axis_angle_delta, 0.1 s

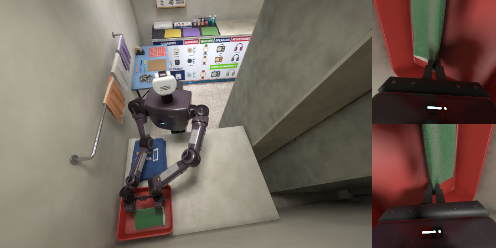R 707 -156 61, 49 14 -86, 83 24 51, 8. L 655 27 62, 48 14 -86, -83 -23 -50, 8. Base. Camera 614 223 1212, -51 -10 -85, -16 99 -2

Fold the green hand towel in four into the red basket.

right position: -0.9 -0.3 -1.1; rotation: -0.24 0.97 0.01 2.6; gripper: 0.6
left position: -1.0 -0.3 -1.2; rotation: -0.34 0.94 0.03 2.0; gripper: 0.5
base: 0.0 0.0 0.0
